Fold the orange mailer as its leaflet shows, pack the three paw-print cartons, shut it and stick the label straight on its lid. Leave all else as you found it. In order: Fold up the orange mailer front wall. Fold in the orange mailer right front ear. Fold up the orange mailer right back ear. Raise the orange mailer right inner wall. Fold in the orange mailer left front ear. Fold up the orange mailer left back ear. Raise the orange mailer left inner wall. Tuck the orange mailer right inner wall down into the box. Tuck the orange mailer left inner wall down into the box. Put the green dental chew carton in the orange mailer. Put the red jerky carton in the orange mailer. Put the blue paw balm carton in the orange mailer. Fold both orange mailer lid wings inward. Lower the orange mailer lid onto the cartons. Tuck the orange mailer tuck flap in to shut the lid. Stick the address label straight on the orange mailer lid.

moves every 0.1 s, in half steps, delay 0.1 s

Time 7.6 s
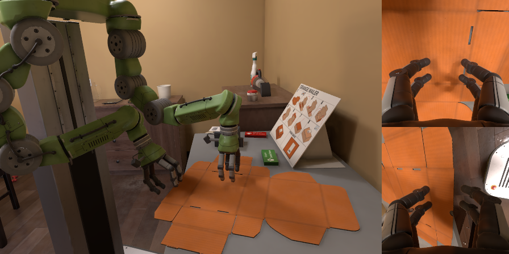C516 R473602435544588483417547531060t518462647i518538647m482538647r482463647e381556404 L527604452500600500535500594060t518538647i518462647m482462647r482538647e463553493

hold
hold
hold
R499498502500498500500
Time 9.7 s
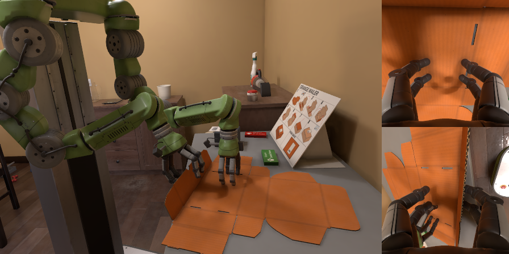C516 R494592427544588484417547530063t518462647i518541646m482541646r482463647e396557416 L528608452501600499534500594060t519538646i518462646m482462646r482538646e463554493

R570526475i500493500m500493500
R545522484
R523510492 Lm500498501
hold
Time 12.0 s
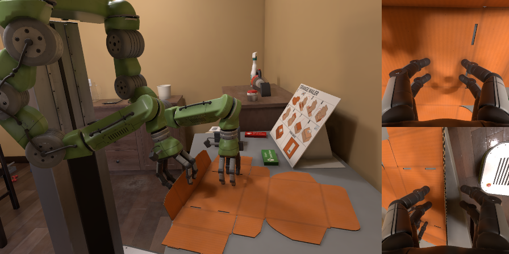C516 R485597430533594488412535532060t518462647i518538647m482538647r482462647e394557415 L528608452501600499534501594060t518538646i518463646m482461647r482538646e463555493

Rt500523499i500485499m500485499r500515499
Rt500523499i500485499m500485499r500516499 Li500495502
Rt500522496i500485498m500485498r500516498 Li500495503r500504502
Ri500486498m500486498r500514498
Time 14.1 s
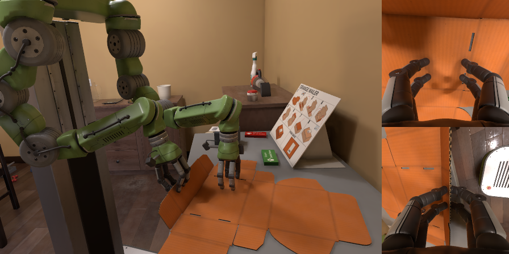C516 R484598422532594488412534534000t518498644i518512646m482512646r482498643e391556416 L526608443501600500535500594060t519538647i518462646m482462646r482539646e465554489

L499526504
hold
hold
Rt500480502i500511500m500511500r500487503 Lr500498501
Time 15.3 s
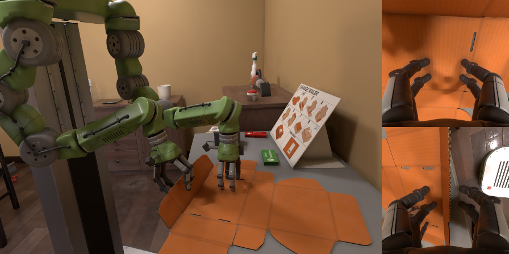C516 R484598422532594488413534534058t518462647i518536646m482536646r482472647e391556416 L526608443501600499535500594060t518538647i518462646m482462647r482539646e465554489

hold
hold
R490498455m500501500 Lt500501500
R477494413500498500500r500499500 Lr500497501
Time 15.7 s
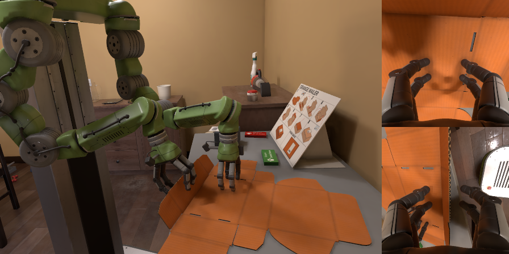C516 R484598422532594488413534534059t518462646i518538647m482537646r482463647e391556416 L526608443501600499535500594060t518538647i518462646m482462647r482539646e465554489

R473494393500496500500
R480500394 Li500500502
R490514395502498508500
R499528403504500514500 Lr500496501
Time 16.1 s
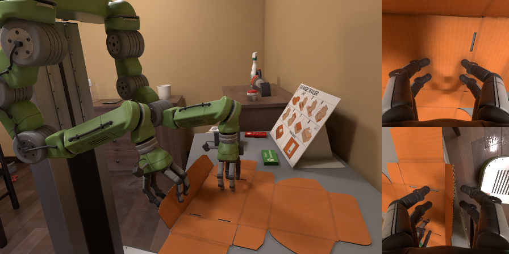C516 R479596403533594489412535533059t518462646i518538647m482538646r482462647e385555420 L526608443501600499535500594060t518538647i518462646m482462647r482539646e465554489

R504522437501500512500 Lt501501500
R504510476
hold
Lt500499500
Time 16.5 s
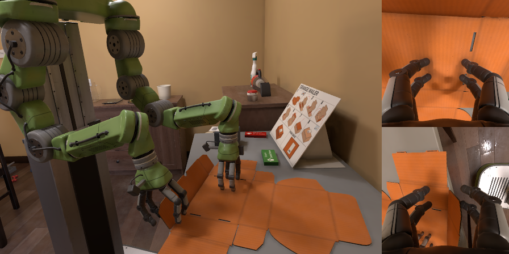C516 R478600389526596491410528533059t518462646i518538647m482538646r482462647e391555422 L526608443501600499535501594061t519539647i518462647m482462647r482539646e465554489

Lr500496501
hold
hold
hold
R528500490501504502500
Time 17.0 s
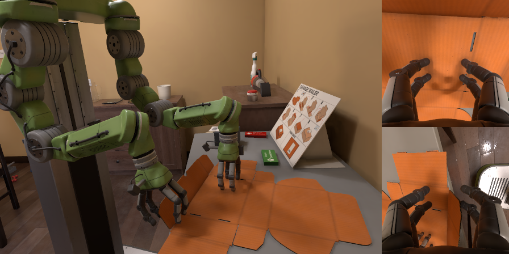C516 R478600390526596490410528533059t518462646i518538647m482538646r482462647e391555422 L526608443501600499535501594060t519538647i518462647m482462647r482539646e465554489

R554496484501506504500 Lr500495501
R565484480503504505500
R566478484504502507500
R567478494503500510500m500498500 Lm500499500
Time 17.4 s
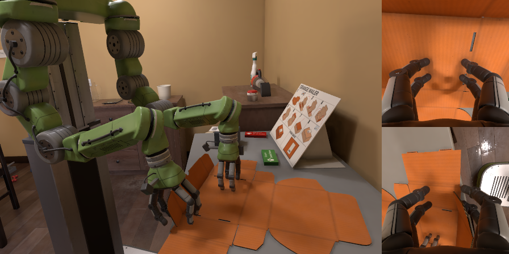C516 R489598386522597491410524536060t518462646i518538647m482540647r482462647e405555416 L526608443501600499535501594060t519538647i518462647m482462647r482538647e465554489

R569482508503500510500m500497500
R564488522505500509500m500496500 Li500500501
R557492534504500507500
R546494548504500507500m500496500
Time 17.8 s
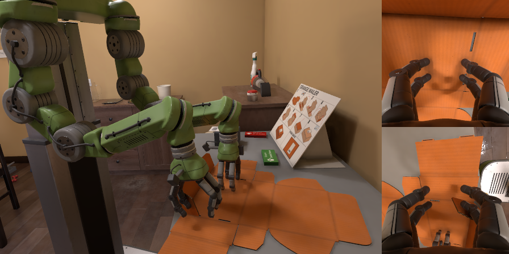C516 R500595389516598493408518536059t518462646i518538647m482539647r482462647e417552413 L526608443501600499535500594060t519538647i518462647m482462647r482538647e465554489

R534496557
R518498566501500504500 Lm500499500
R503502564501500502500
R499504542 Lr500495501
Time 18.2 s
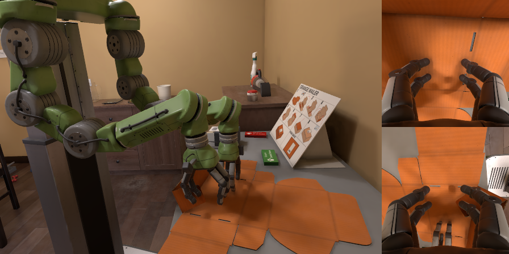C516 R505594403513599494408514536059t518462646i518538647m482536647r482462647e424551415 L526608443501600499535500594061t519538647i518461646m482462647r482538646e465554489

R500504516
Rm500501500
R502502499
Li500501502
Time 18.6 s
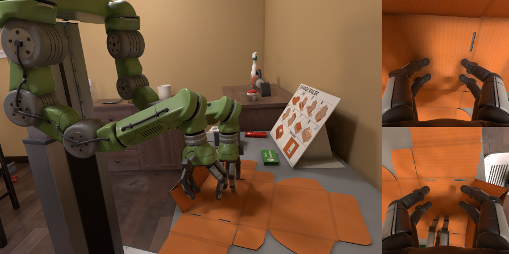C516 R505594405513599495408514536059t518462646i518538647m482536647r482462647e423551416 L526608443501600499535500594061t519538647i518461646m482462647r482538646e465554489

Rm500502500
hold
hold
R503502456m500502499
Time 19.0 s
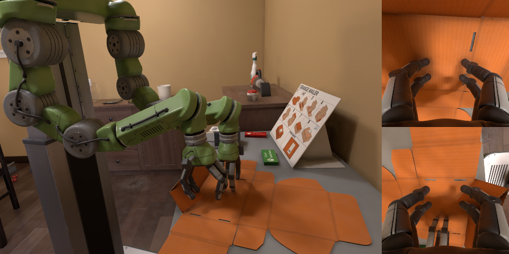C516 R505594405513599495408514536059t518462646i518538647m482537647r482462647e423551416 L526608443501600499535500594061t519538647i518461646m482462647r482538647e465554489

R496502416499500498500 Lm500501500
R471506406498500494500
R448510421497504490500m500500501 L499526502
R452504436506520492500 L500514500502500501500i500502502
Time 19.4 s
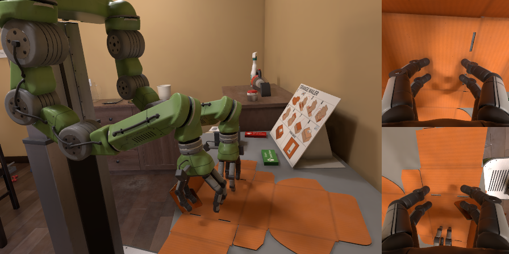C516 R501595390516599495408517537059t518462646i518538647m482539646r482462647e421551413 L526608443501600499535500594061t519538647i518461647m482462647r482538647e465554489

R471496448520538499500 L506500498502502501500
R487490458534560503500m500499500e516486475 L513490494501504502500i500501501
R491486467543576507500 L524482489r500498500
R498488478542580509500 L549482481499502498500i500500499r500502499
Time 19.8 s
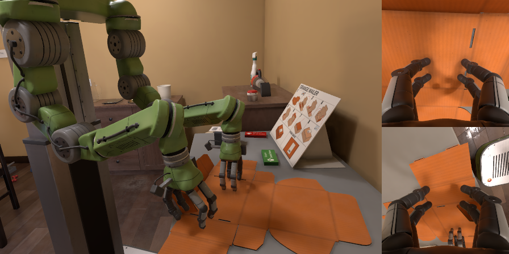C516 R495593379517598509431505572060t518462646i518538647m482538647r482462647e418551409 L529606441499600500536500593059t519538647i518463648m482462647r482534647e468551487

R511494487539578512500 L573488470i500499499r500504499
R540502487534582518500 L586492466i500499499
R572508483533586524500 L584496467
R592512479532584527500 L558500478
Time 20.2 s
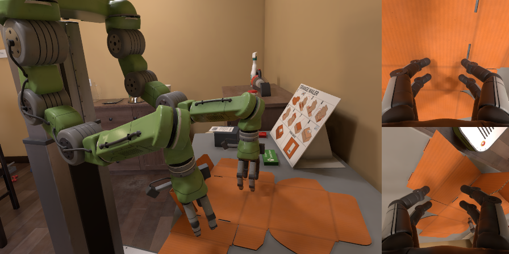C516 R501593377516596523477480595060t518462646i518538647m482538647r482462647e425550403 L543605436499600500537500593060t519538647i518462647m482462647r482537647e478545481

R596514480530576525500 L527504491
R586516487526560518500 L504512501
R569518494520540511500 L497516503
R551530505513520503500 L495524503
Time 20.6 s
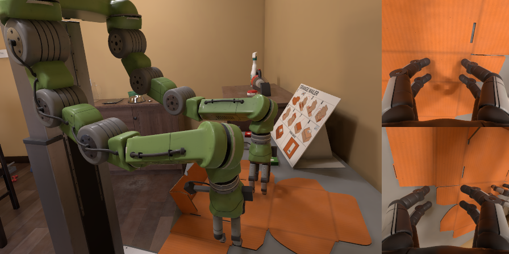C516 R520597374514592537529461588060t518462646i518538647m482538647r482462647e443545392 L550607433500600500537500593060t519538647i518462647m482462647r482538647e485540477

R534540512507508496500 L497528503
R518532512503502495500 L497528503m500499500
R510516506
Li500499501
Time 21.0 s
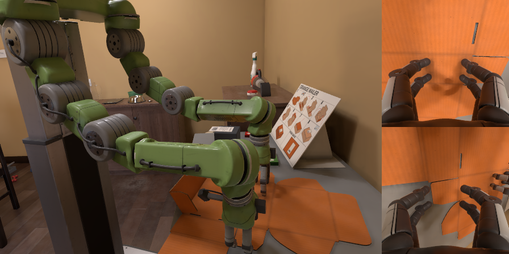C516 R526602375516590541534456583060t518462646i518538647m482538647r482462647e450543389 L549608433501600499537500593059t519538646i518463646m482463646r482539646e486540477

Li500498501r500499501
L497526505m500498501
Lr500498501
hold
Lt499500501i500498502
Lr500498502
Lm500498502
Lt499501500
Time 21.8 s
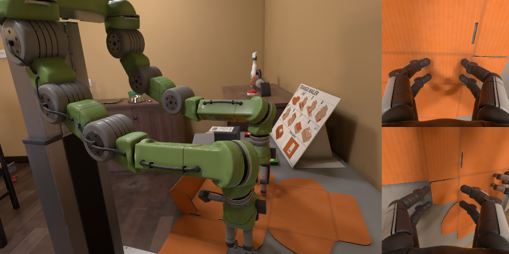C516 R526603375517590540533456584060t518462646i518538647m482538647r482462647e450543389 L549608433501600500537500593059t518537647i518462646m482462647r482538647e486540477

R502504501e500506500 Li500498502m500497501
R505512503 Lt500501500
R510518506 Li500497502
R511512510 Li500497501
R508506514
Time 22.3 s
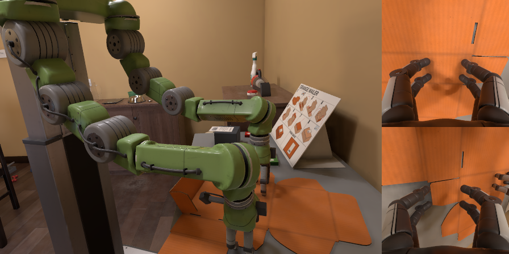C516 R527605376517590540533456584059t518463646i518538647m482538647r482462647e451545389 L549608433501600499537500593060t518538647i518462647m482462647r482538647e486540477

R507504517
R506504515 Lm500497500r500499501
R505506511t500499500
R505506509502498501500 Lt501499499
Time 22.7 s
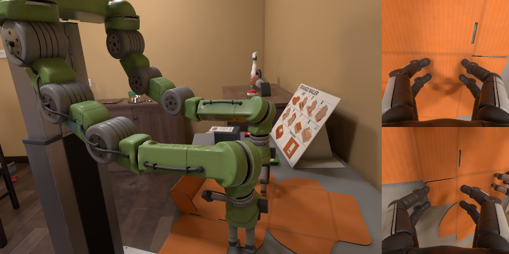C516 R528604378517590539533457584060t518462646i518538647m482538647r482458647e451546390 L549608433501600499537500593060t518539647i518462646m482462647r482538647e486541477

R502500508r500505500
R502490508t500500501r500506500
R505482509t500503500i500496500m500495500r500505500 Li500496501
R505474511t500508499i500490499m500490499r500510499 Li500496502
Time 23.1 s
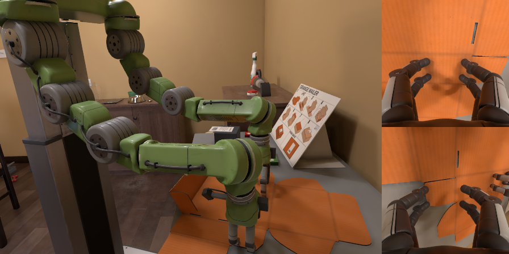C516 R528603378516590540533457584062t518460647i518538647m482538647r482457647e451545391 L549608433501600500537500593059t519538646i518462646m482462647r482538647e486541477

R508468514i500491499
R510464522 Lt500501501
R512466530
R514470536 Lm500497500
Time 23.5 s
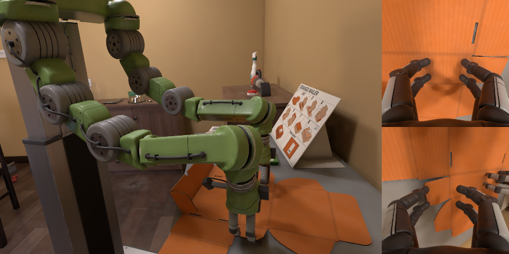C516 R529595380516591539533458584051t518462646i518529646m482529646r482458646e451544392 L549608433501600500537500593059t519538647i518463646m482462647r482539647e486540477

R519476547500498500500t500505500i500501500m500501500r500508500
R521484556499496502500i500503500m500503500r500509500 Li500494502
R523502564499494502500t500503500i500504500m500505500r500507500 Lm500500501r500498500
R524522566501492502500t500502500i500505500r500506500 Lm500502500r500497500
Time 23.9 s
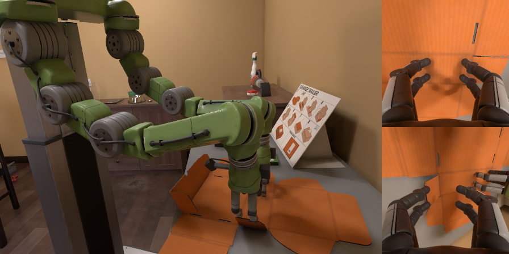C516 R531588386516592536533460586051t519463646i518529646m482529646r482459646e453543395 L549608433501600500537500593059t519539647i518464646m482459647r482539647e486540477

R525536568502492501500t500499501i500504501m500504501
R523544564505494503500i500503501m500503501r500498502 Li500493501m500503499
R521548556506496500500t500488503 Lt499500500m500502500
R516548545508498500500i500502500m500502500 Lt499502500m500501500
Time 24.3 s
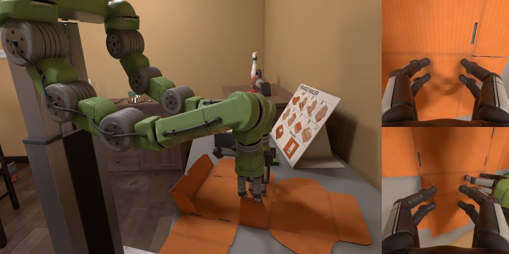C516 R537590401513593535530463588042t519477643i518535646m482534647r482474643e457543402 L550608434500600499537501593059t519536646i518461646m482462646r482536646e486540477

R507536525t500486503r500490503
Rr500490503 Lt499503500r500501501
R502502499503498497500i500501500m500502500r500494501 Lt500503500i500497502
Rt500498500i500502500m500502500r500495501
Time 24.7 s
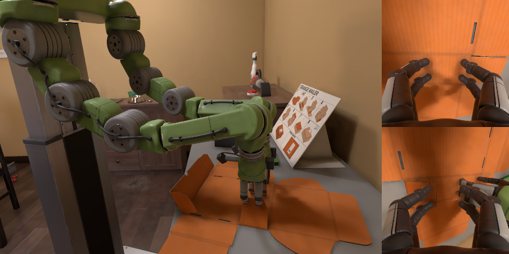C516 R538595406513592538530460587056t519464646i518536646m482536647r482465646e457544403 L550608434500600499537500593060t518537646i518461646m482463646r482537646e486540477

Rr500495500
Lm500498501r500500502
Rr500498500 Lt500499500
Lm500497501
